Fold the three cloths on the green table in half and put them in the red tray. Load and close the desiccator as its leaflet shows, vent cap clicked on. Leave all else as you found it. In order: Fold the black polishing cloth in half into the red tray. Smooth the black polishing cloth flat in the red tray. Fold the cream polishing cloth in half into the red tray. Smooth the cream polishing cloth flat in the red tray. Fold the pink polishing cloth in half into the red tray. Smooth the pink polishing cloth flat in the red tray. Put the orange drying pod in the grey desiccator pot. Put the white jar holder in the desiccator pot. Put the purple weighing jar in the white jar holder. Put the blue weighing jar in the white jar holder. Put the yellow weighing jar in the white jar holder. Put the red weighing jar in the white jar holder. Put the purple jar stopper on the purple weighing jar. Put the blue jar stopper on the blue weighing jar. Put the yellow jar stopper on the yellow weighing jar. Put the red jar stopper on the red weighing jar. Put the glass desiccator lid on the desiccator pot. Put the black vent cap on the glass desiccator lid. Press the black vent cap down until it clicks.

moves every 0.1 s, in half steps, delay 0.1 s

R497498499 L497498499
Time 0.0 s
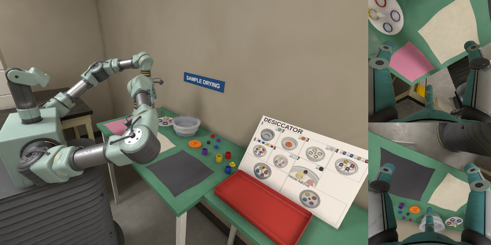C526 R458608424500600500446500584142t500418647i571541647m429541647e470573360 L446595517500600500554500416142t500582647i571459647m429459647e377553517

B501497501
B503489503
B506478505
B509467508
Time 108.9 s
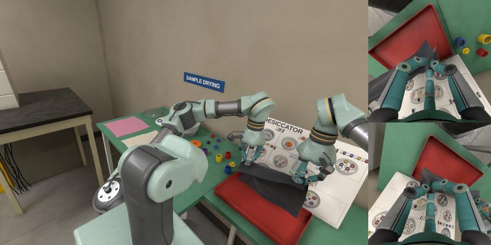C526 R598602357500600500435500576004t500498647i512508642m489509648e602563290 L567614396500600500435500576004t500505648i511494648m489494647e500572410

B489542499
B486553500
B484559500
B484559500
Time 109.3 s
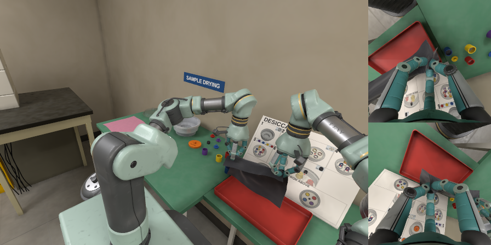C526 R582602368500600500435500576004t500498647i512508642m489509648e589562299 L552613407500600500435500576004t500505648i511494648m489494647e487572419

B485554499
B488544500
B492530500
B496515500
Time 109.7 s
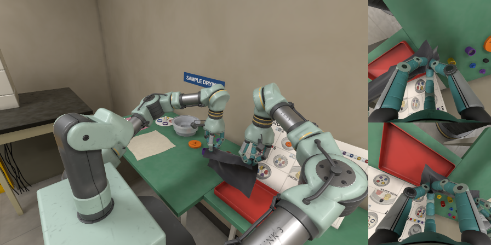C526 R563602381500600500435500576004t500498647i512508642m489509648e570563311 L533613420501600500435501576004t500505648i511494648m489494647e469572432

B499510500
B500517500
B501532500
B500546500
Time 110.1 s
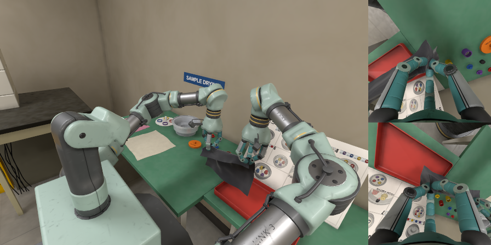C526 R562603383499600501435499576004t500498647i512508642m489509648e565563315 L532613422499600501435499576004t500505648i511494648m489494647e464572436

L481498515 B500556501
B500561501
B500559500
B500553499
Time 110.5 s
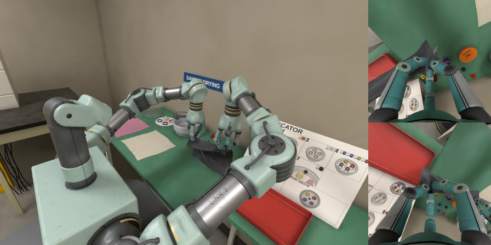C526 R544602403500600500435500576004t500498647i512508642m489509648e551562333 L514614442501600500435501576004t500505648i511494648m489494647e449572453

B500542499
B500528500
B500513501
hold
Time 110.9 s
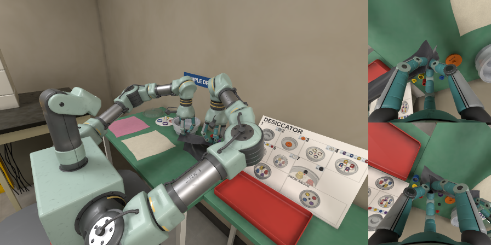C526 R534602415500600500435500576004t500498647i512508642m489509648e540563345 L504614454500600500435501576004t500505648i511494648m489494647e439572466

hold
hold
hold
hold
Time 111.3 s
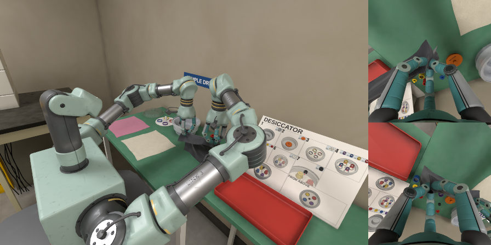C526 R536602413500600500435499576004t500498647i512508642m489509648e540563346 L506613452500600500435500576004t500505648i511494648m489494647e438572466

hold
hold
hold
hold
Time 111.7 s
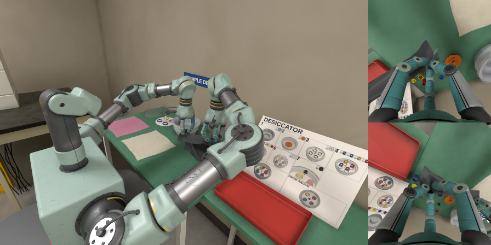C526 R535602414500600500435500576004t500498647i512508642m489509648e539563346 L505613453500600500435500576004t500505648i511494648m489494647e438572467

R502500499 L502500499
R504502503 L504502503
R508506507 L509506509
R514510513 L515510515
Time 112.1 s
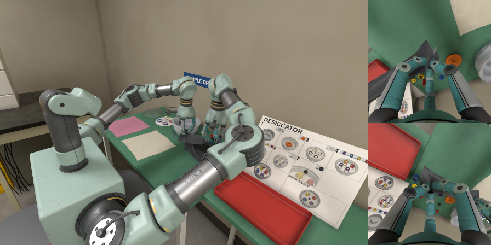C526 R536603414500600500435500576004t500498647i512508642m489509648e539563346 L505614453500600500435500576004t500505648i511494648m489494647e438572466

R521514518 L523516521
R527520524 L531522526
R528522526 L533526527
R526526522 L533528525
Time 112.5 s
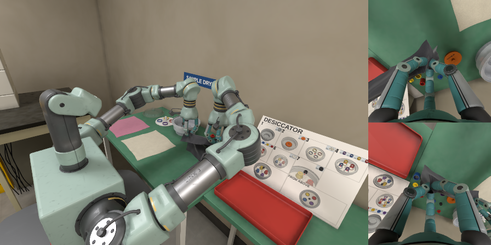C526 R540606418500600500435500576004t500498647i512508642m489509648e539564349 L510617457500600500435500576004t500505648i511494648m489494647e441574465

R513528511 L520530516
R499532498 L506532503
R486532487 L492530493
R480530481 L484528488
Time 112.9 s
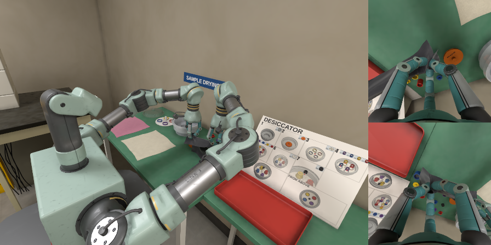C526 R542611420500600500435500576004t500498647i512508642m489509648e539568352 L514623460500600500435500576004t500505648i511494648m489494647e445577464

R476528477 L482528485
R476530477 L481526483
R473530476 L480526481501500502500
R473530476499500498500 L480524481
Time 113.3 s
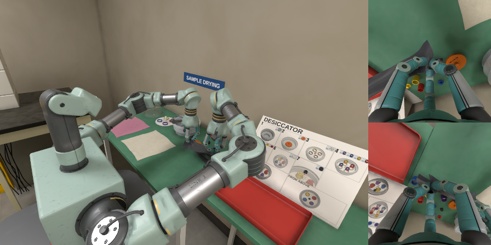C526 R538617417500600500435500576004t500498647i511508642m489509648e543572348 L511629458500600500435500576004t500505648i511494648m489494647e442581467

R472530474496500497500 L480524481504500503500
R472532474 L479522482504500503500
R472532474496500497500 L479522482
R470532475 L480520481502500503500
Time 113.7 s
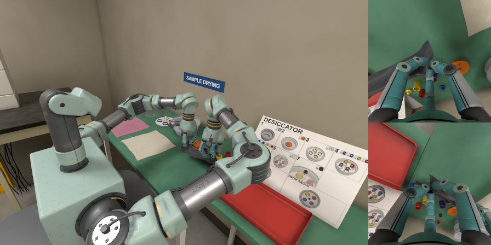C526 R533623413501600499435502576004t500498647i511508642m489509648e545576346 L508633455499600502435498576004t500505648i511494648m489494647e440584469

R472530474496500497500 L480520481502500503500
R472532474 L480520481502500503500
R472532474496500497500 L479522482504500503500
R473532476 L479522482504500503500
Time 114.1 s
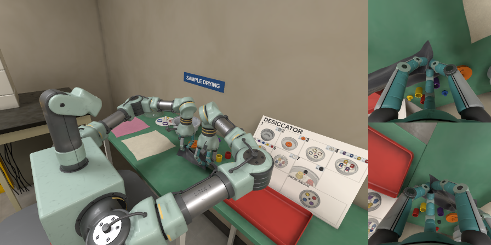C526 R529629409503600497435504576004t500498647i512508642m489509648e547580344 L504637452497600503435496576004t500505648i511494648m489494647e439587470

R471532477496500497500 L478522480504500503500
R472532474496500497500 L480520481
R472532474496500497500 L479520479502500503500
R472532474496500497500 L480520481502500503500
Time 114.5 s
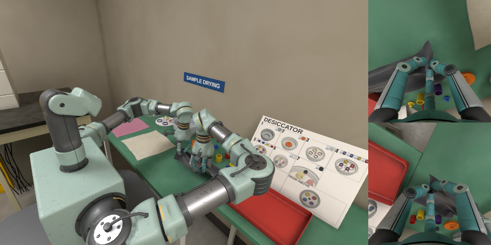C526 R524635405505600495435507576004t500499647i511508642m489509648e549584344 L501642449496600505435493576004t500505648i511494648m489494647e438589471

R473528476 L479518482504500503500
R473524476496500497500 L481514483504500503500
R474522478 L481512483
R474520478 L481510483502500503500
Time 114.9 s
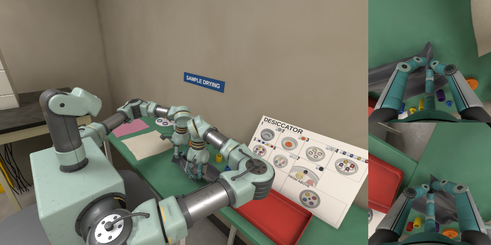C526 R519641401506600493435509576004t500499647i512508642m489509648e549587343 L497645446494600507436491576004t500505648i511494648m489494647e437591472

R474520478499500498500 L481510483
R474518478498500497500 L482510485504500503500
R474518478 L482510485
R472518479496500497500 L482510485
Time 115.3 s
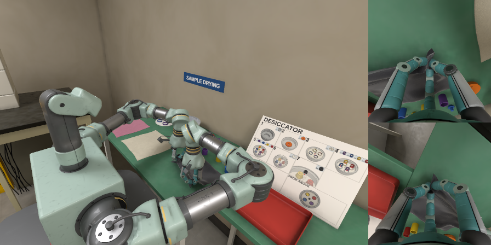C526 R515645397508599492435511575004t500499647i511508642m489509648e550590344 L494647443493599509436489576004t500505648i511494648m489494647e437593472

R474520478 L481508483501500502500
R475520480 L481508483502500503500
R478518480497500499500 L483508486
R482512485 L486508487
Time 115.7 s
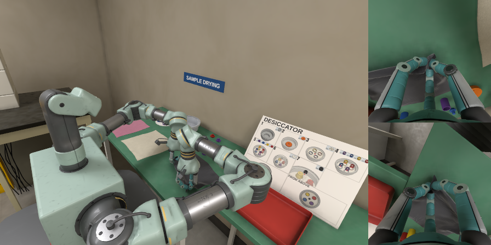C526 R510649394508599491436512575004t500499647i511508642m489509648e550593345 L491649441491599510436487576004t500504648i511493648m489494647e437594473

R487508489 L491506491503500501500
R491504491
R494502494499500498500 L496500497
hold
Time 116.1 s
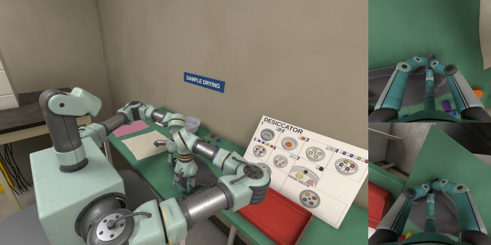C526 R508650392509599490435513575004t500499647i511508642m489509648e549595346 L490650440491599511436486575004t500504648i511493648m489494647e437594473

hold
hold
R499496498 L496498497
R499494498 L496496497
R497492499 L494492497
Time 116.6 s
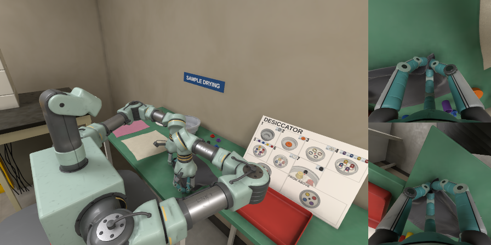C526 R508650392509599490436514575004t500499647i511508642m489509648e549595346 L490650439491599511436486576004t500504648i511493648m489494647e437594473

R497490499 L491488496
R497488499 L487482493500498500500
R497484499 L484478493
R496484500 L483476494
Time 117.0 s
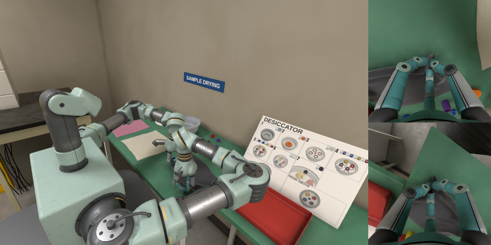C526 R508649392509599490436514575004t500499647i511508642m489509648e549594347 L488648439491599511436486575004t500504648i511493648m489494647e436593473

R496482500 L483478494
R497482502 L482478492
R498482501 L483478491
R498484501 L483476491
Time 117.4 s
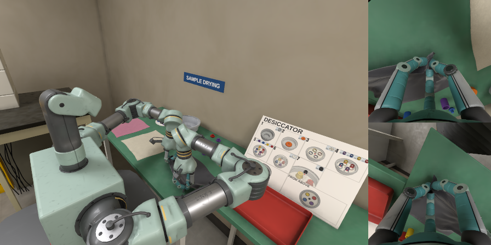C526 R507646393509599490436514575004t500499647i511508642m489509648e549592347 L485645438491599511435486575004t500504648i511493648m489494647e435591473

R497484499498500501500 L483478491
R496482500 L482478492
R496482500 L481480490
R497484502 L481480490
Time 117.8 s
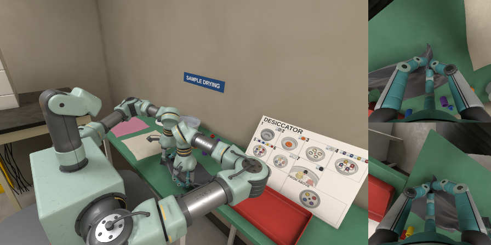C526 R507644393509599489436514575004t500499647i511508642m489509648e548590347 L482641437491599511435486575004t500504648i511493648m489494647e433589474

R497486502 L481482490
R497492504 L484490493
R497500504 L489500497
R499510503 L496512500
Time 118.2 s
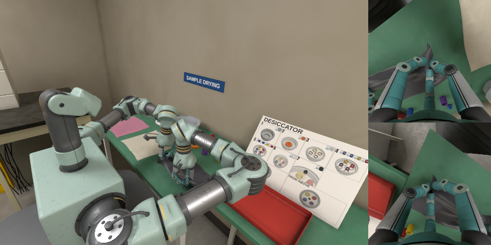C526 R507642394509599489436514575004t500499647i511508642m489509648e548588348 L479639435491599511435486575004t500504648i511493648m489494647e432588474

R501514502 L499520503
R504516503 L505522504
R505516504 L507522505
R505516504 L511520508
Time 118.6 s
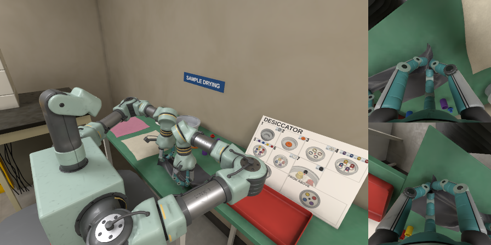C526 R507645395509599489435514575004t500499647i511508642m489509648e548590349 L480643436491599511435486575004t500504648i511493648m489494647e432590475

R505514504 L511518508
R505512504 L512516509
R507512505 L513516511
R507510505 L513516511
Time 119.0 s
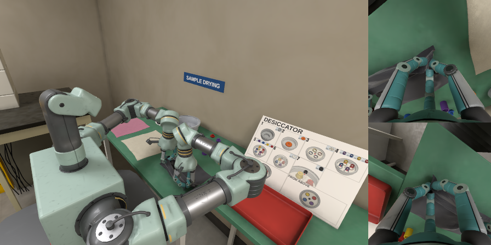C526 R508647396509599489436514575004t500499647i511508642m489509648e548592349 L482646438491599511435486575004t500504648i511493648m489494647e432592475

R507510505 L513516511
R506508506 L511512508
R505506504 L510510506
R504504503 L506506503
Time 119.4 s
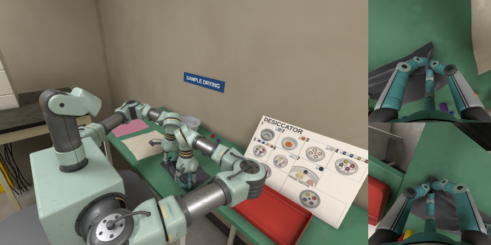C526 R510650397509599489436514575004t500499647i511508642m489509648e548593349 L484649440491599511435486575004t500504648i511493648m489494647e433594475

L504504503
hold
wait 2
R499500498
R499502498 L499500498
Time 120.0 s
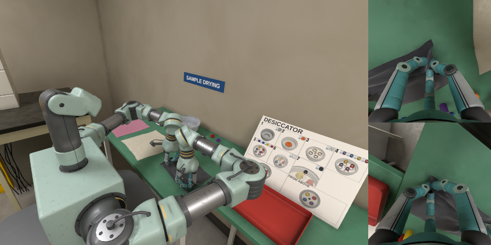C526 R510650398509599489436514575004t500499647i511508642m489509648e548594349 L485650440491599511435486575004t500504648i511493648m489494647e433594474

hold
R499502498
R498502497 L498500501
R498504497
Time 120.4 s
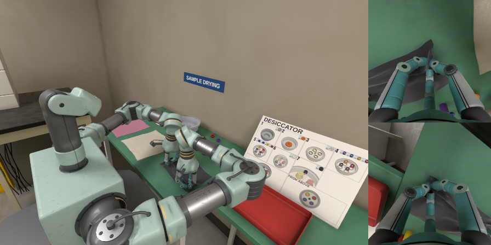C526 R510651398509599489436514575004t500499647i511508642m489509648e548594349 L485650440491599511435486575004t500505648i511493648m489494647e433595474

hold
L499500498
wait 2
R500500496t500508494i500499500m515489491 L495500498t500489493i487508491m513507492
R498500492t500490500i509504503m500497497 L491500496t500507498i501500497m499499497
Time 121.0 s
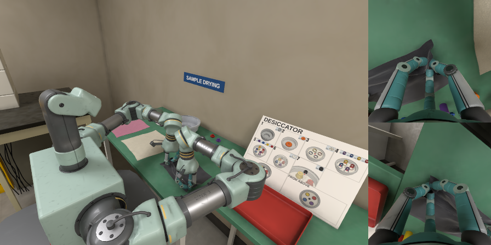C526 R510651397509599489436514575004t500499647i511508642m489509648e548594349 L485651441491599511435486575004t500505648i511493648m489494647e433595474

R494498490t500473500i518509504m484507499 L487500493t500527499i517490499m483490499
R493498488t500465500i520511504m478511499 L486498492t500530500i522487500m478487500
R493496488m478512500 L486496492t500523499i521487501m477487501
R493496488m485508500 L484496493t500514499i512493500
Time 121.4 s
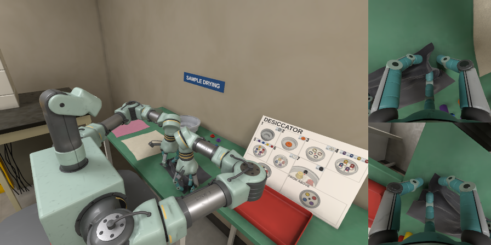C526 R509652396509599489436514575044t500470647i527516646m476514646e548595349 L483651440491599511435486575043t500530647i526485647m474485646e433595475

R493498488i505503501m490505500 L484496493m491495500
R493498488i504502501m494503500 L486498492
R493498488 L486498492
R492500486 L486498492m501501500
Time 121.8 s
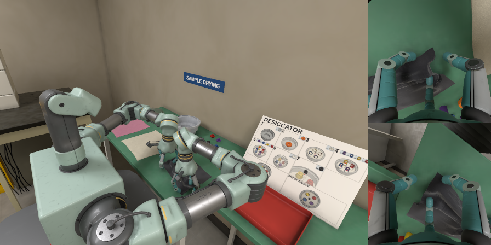C526 R508651394509599489436514575061t500462647i532519646m464520646e549595348 L481651439491599511435486575064t500539646i534480646m463479646e431595475

R492500486i504501501m500501501 L486496492m503502500
R492500486m503499501 L485498490
R492500486500500500500m505498501 L486500492
R492502486m507497500 L484502493
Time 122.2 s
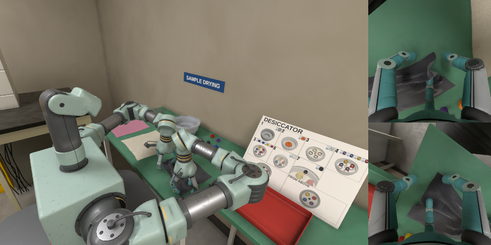C526 R507651392509599489436514575064t500462647i532519647m462521647e549595347 L478651438491599511435486575063t500539646i534480646m465480646e430596476

R492502486 L484502493
R493500483i504500500m506498499 L484502493
R493500483 L486502492
R493500483m504499499 L483502491
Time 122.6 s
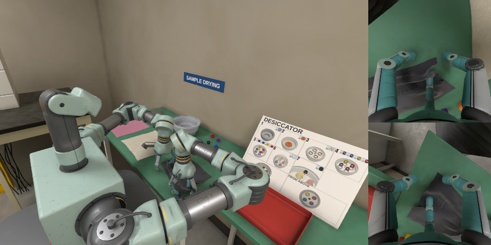C526 R506651390509599489436514575060t500462647i532520646m468519647e549596347 L476651437491599511435486575063t500539646i534480646m465480646e429596476

R492500486m500501500 L483500491m502500500
R492500486m498500500 L483500491m503500500
R493500488 L483500491m504500500
R493500488 L483500491
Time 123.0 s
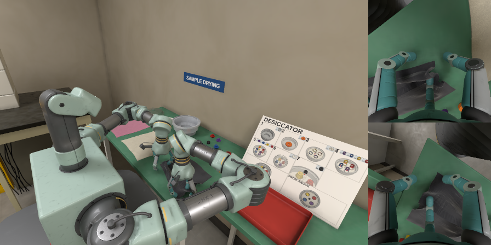C526 R505651388509599489436514575060t500462647i533520646m468519646e550596346 L474651436491599511435486575063t500539646i533480646m464480646e428597477

R492500486 L483502491m505501500
R490500487i504499501 L484502488
R490500487 L484502488m506502500
R490502490 L486502487
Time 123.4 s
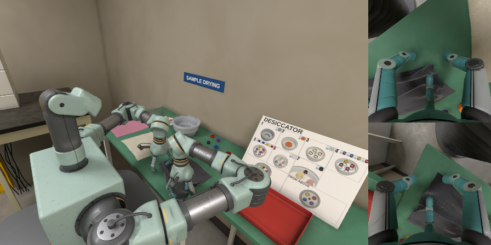C526 R504651387509599489436514575061t500462647i533519646m466519646e550596346 L472651434492599511435486575064t500539646i533480646m464480647e427597477

R490502490 L486502487m507502500
R490500490m502500500 L486502487
R489500488 L484502488m508502500
R489502488m503500500 L484502488
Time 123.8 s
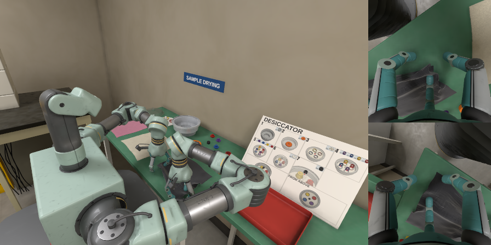C526 R502651385509599489436514575061t500462647i533518646m465519646e550597346 L470651433492599511435486575063t500539646i533480646m464480647e427597477

R487502489i504501501 L483502486m508502499
R490502490m504499500 L485502485m508502499
R490502490i505502501 L487502489m508502499
hold
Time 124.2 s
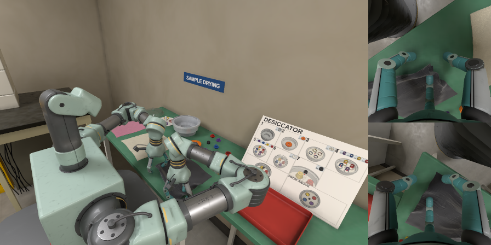C526 R501651384509599490436514575061t500462647i532518646m465520647e549597346 L468651431492599511435486575061t500539646i533481646m466481647e427598477

Rm505499500
Lm506501499
Ri505503501m505498500 Li501500501
Ri505503502m506498500 Lm505500499
L496500497
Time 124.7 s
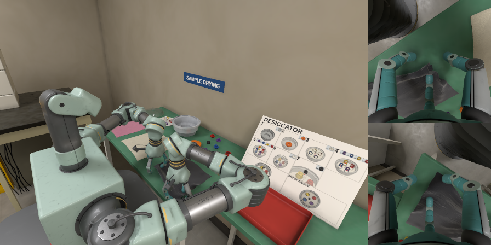C526 R501651384509599490436513575061t500462647i533518646m465519647e549597346 L467651431491599511435486575059t500539646i533480646m470481646e427598477

Lm501500500
Ri505503501 Li503500501m500501500
Lm498501500
R499500498 L499498498
R499498498 L499496498i504500501m497500501
R500490500i505504501 L501488502m497500501
